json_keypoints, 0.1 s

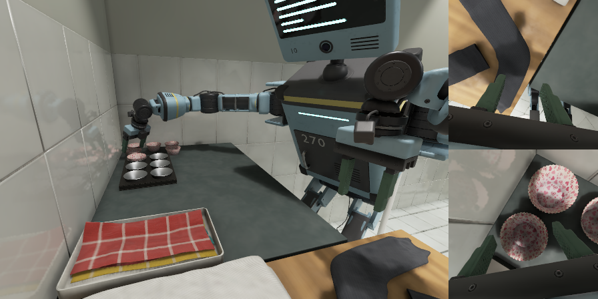R 611 -664 48, 18 -39 -90, -91 -42 0, 88. L 421 237 163, 0 0 -100, -10 -100 0, 55. Base. Camera 836 367 357, -57 -77 -30, -81 59 3
{"right": {"points": [589.5, -617.7, 156.9, 659.9, -641.8, 48.4, 562.0, -687.0, 48.5]}, "left": {"points": [420.2, 236.6, 282.6, 417.1, 199.7, 162.5, 424.4, 274.1, 162.7]}, "base": [0.0, 0.0, 0.000]}

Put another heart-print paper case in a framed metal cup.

{"right": {"points": [590.3, -618.1, 146.9, 660.8, -642.1, 38.4, 562.9, -687.4, 38.4]}}
